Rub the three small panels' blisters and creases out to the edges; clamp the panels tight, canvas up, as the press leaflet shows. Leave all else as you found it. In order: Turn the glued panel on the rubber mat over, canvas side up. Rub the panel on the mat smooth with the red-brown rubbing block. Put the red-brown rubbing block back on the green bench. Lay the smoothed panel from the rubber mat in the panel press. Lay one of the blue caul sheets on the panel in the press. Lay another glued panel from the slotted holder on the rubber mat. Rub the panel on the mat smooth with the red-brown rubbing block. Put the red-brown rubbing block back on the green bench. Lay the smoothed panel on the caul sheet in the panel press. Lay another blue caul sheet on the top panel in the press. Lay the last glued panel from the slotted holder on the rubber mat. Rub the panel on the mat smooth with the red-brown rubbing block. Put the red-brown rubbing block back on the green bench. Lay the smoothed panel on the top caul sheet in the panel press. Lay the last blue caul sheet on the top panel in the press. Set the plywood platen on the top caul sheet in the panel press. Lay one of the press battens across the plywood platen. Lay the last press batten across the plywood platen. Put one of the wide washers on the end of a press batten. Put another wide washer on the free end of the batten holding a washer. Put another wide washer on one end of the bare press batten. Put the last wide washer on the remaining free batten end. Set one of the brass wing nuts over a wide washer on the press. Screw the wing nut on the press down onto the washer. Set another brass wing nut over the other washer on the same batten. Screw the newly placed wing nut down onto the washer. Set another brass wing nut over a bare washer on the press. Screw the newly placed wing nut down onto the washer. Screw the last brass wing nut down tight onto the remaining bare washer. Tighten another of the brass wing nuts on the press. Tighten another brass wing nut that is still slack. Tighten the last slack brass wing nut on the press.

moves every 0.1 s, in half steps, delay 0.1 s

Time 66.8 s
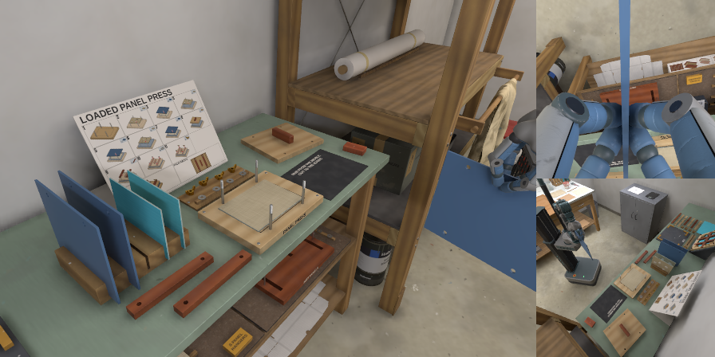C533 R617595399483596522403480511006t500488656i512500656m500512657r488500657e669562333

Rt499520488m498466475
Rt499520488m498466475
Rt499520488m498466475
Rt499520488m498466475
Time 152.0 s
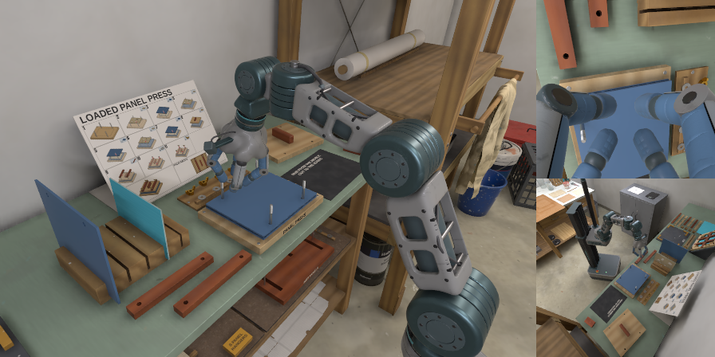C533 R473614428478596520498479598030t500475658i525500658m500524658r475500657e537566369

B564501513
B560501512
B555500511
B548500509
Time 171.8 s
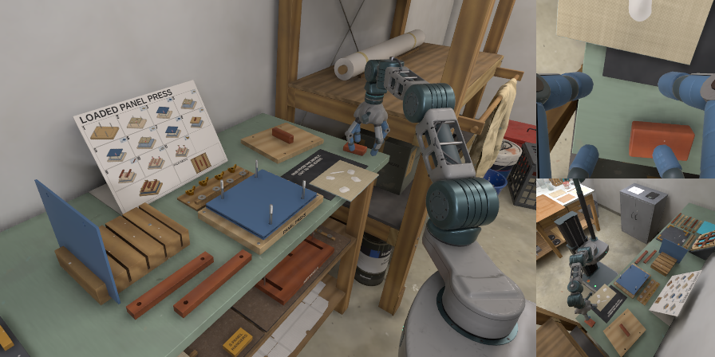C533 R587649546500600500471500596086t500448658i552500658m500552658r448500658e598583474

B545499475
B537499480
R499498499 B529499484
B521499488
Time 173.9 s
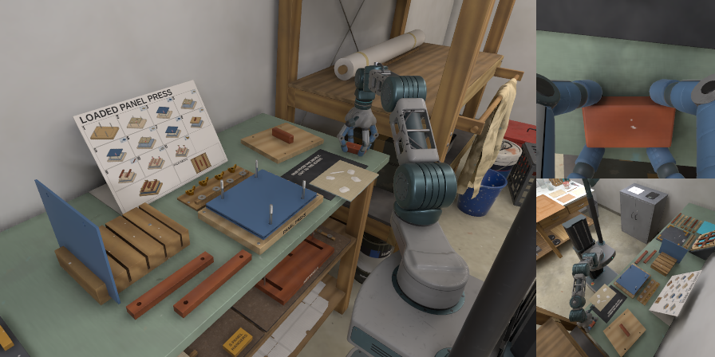C533 R585661560500600500477500597065t500458658i542500658m500542658r457500658e591584489

hold
hold
R499476499
R497458494
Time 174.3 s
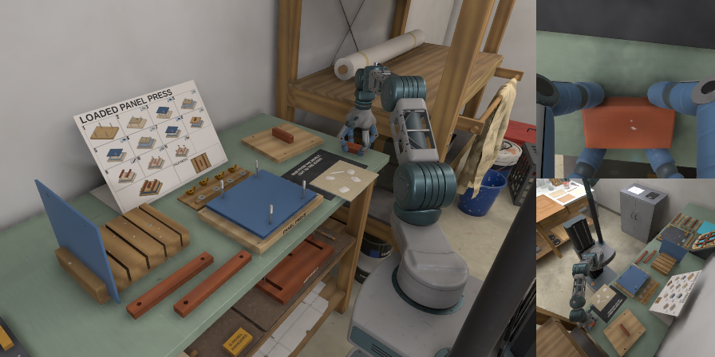C533 R585660560500600500477500597062t500460657i540500657m500541657r459500657e591584489

R492460477
R484478457500502500500
R477490437500504500500
R473494424500506500500
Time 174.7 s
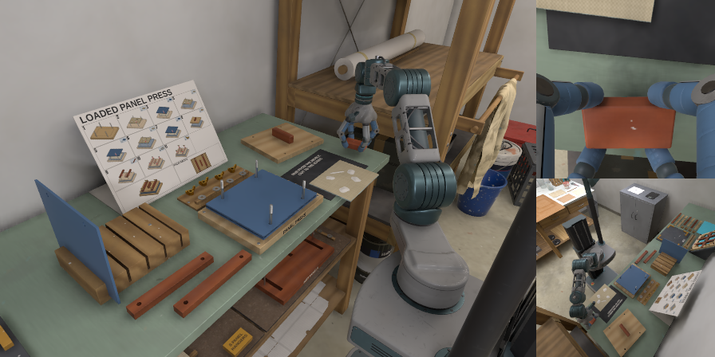C533 R582654552500600500479500598062t500460657i540500657m500541657r459500657e590575481

R469496411500506500500
R465496404500506500500
R461498394497506500500
R460498390497508500500e500460418
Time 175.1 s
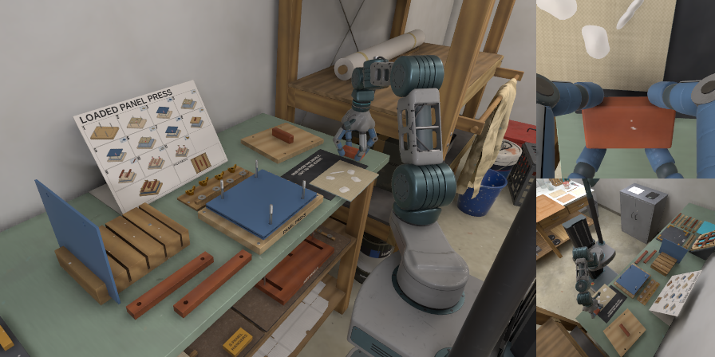C533 R575654532500600501483499599062t500460657i540500657m500541657r459500657e588563465

R460498387497508500500
R465500390497508500500
R487516408
R511532432
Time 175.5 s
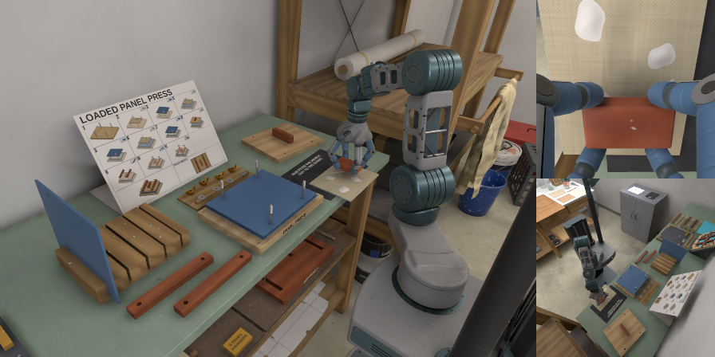C533 R569655510500600501488499599062t500460657i540500657m500541657r459500657e589558448

R517536462
R505526485
R497514497
hold
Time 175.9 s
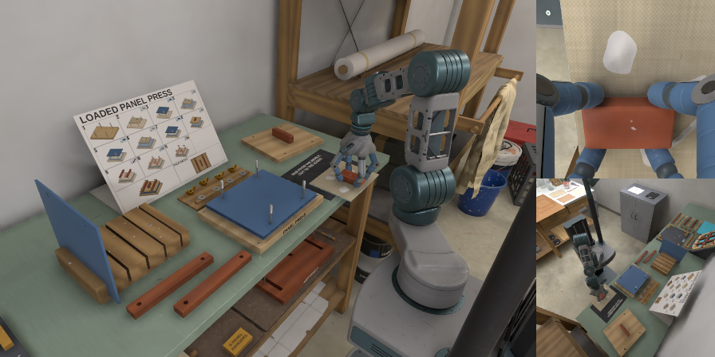C533 R571660505500600500488500599062t500460656i540500657m500541657r459500657e590557446

hold
R492508491
R485510481
R473510468
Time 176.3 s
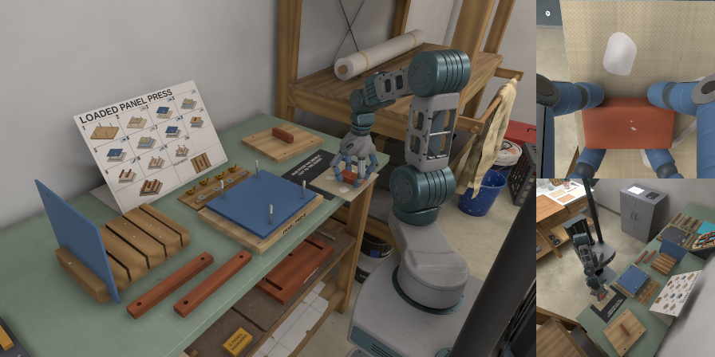C533 R570660504500600501489499599062t500460656i540500657m500541657r459500657e590557445

R465508456
R461508452
R461510452
R461510452
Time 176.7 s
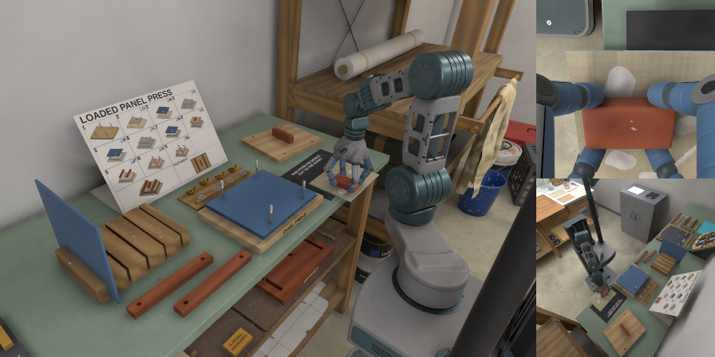C533 R563660495500600501489499599062t500460656i540500657m500541657r459500657e588556439

R463508452497500500500
R474502467
R486496483
R495490494
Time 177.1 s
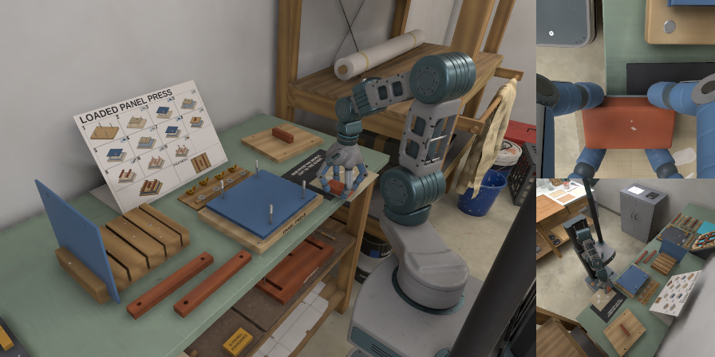C533 R558660488500600500489500599062t500460656i540500657m500541657r459500657e588556435

R501484501m499465484
R522490526m499465484
R546498552m499465484
R559502566m499465484
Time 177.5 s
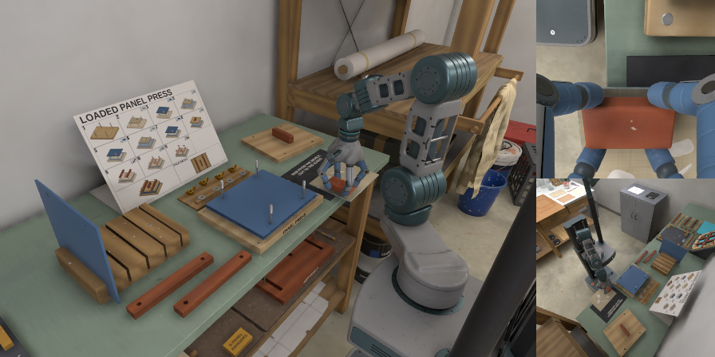C533 R562658493500600500489500599062t500460656i540500657m500541657r459500657e589556437

R556502563m499465484
R534506539m499465484
R514512515t500522492m499464484
R503514503m498464484
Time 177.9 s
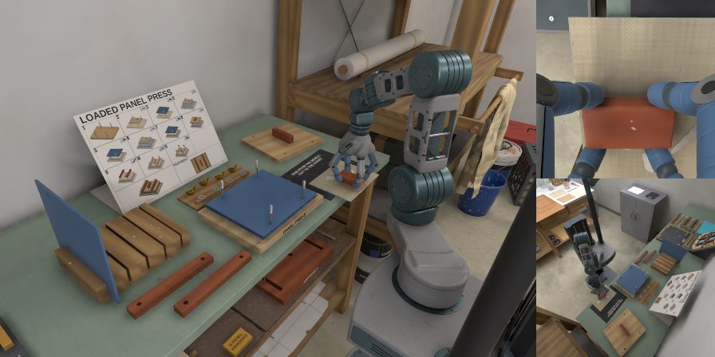C533 R569659502500600499489501599062t500460656i540500657m500541657r459500657e590557444

R503512503m498465484
R508510509m498465484
R515508519m498465485
R525508529m498465485
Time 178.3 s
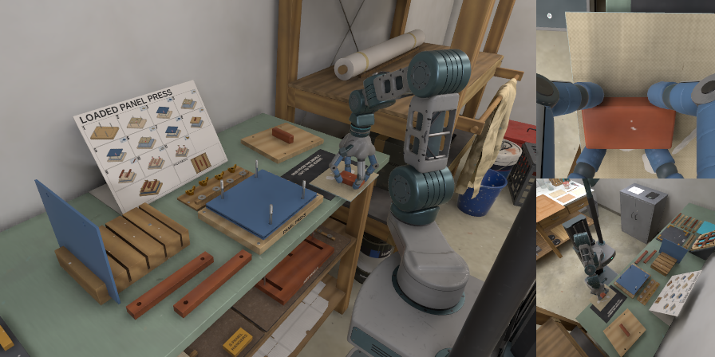C533 R570660504500600500488500599062t500460656i540500657m500541657r459500657e590557446

R531508536m498465485
R534508539m498465485
R534508542m498465485
R535508541m498465485
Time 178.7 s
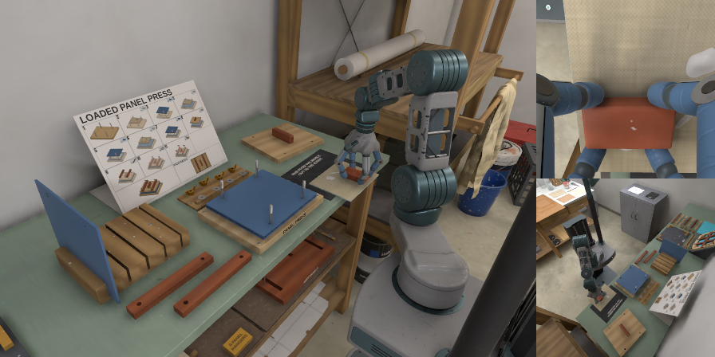C533 R577660512500600500488500599062t500460656i540500657m500541657r459500657e591558451

R534508539m498465485
R534508539m498465485
R531508539i465499485m498465485
R523502528i465499485m498465485
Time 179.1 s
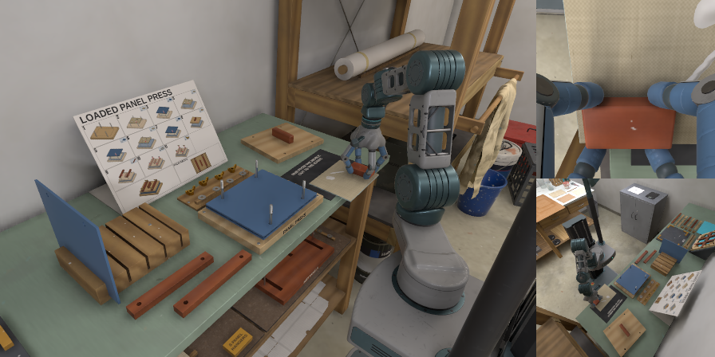C533 R583660519500600500488500599062t500460656i540500657m500541657r459500657e593560457

R512496513i465499485m498465485
R504490504i465499485m498465485r537499483
R497484500m498465484r537499483
R473488489m498465484r537499483e496496487
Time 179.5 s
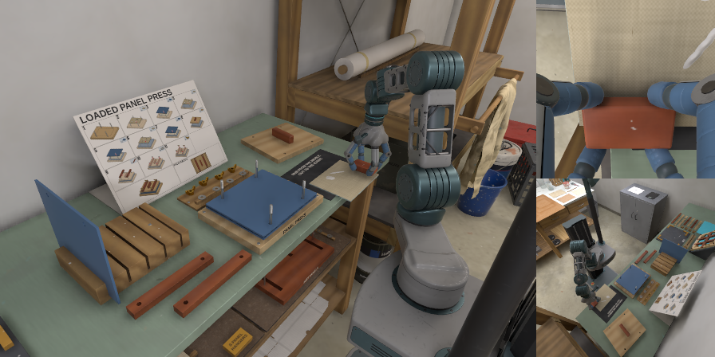C533 R585658521500600500489500599062t500460656i540500657m500541657r459500657e594560458

R446496477m498465484r537499483
R432502468m498465484r537499483
R429502468m498465484r537499483
R432502468i465499484m498465484r537499483
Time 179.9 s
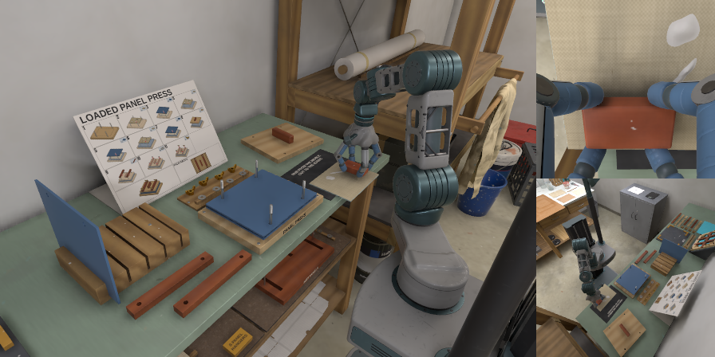C533 R572658516500600500489500599062t500460656i540500657m500541657r459500657e589559454

R437502471i465499484m498465484r537499483
R458506482i465499485m498465485r537499483
R485510492i465499485m498465485r537499483
R499514499i465499484m498465484r537499483
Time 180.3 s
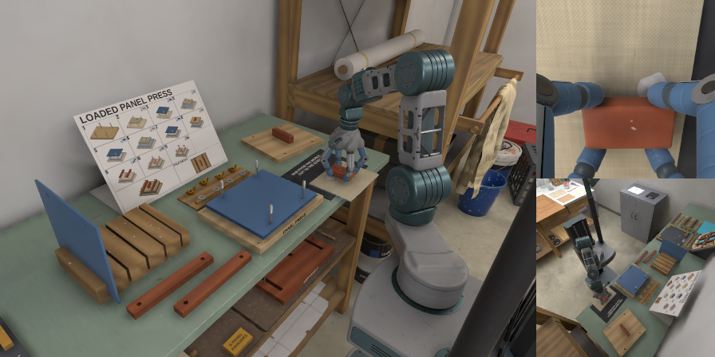C533 R563659511500600500489500599062t500460656i540500657m500541657r459500657e585559452

R497512497i465499484m498465484r537499483
R493510490i465499485m498465485r537499483
R485510481i465499485m498465484r537499483
R473510465i465499485m498465484r537499483
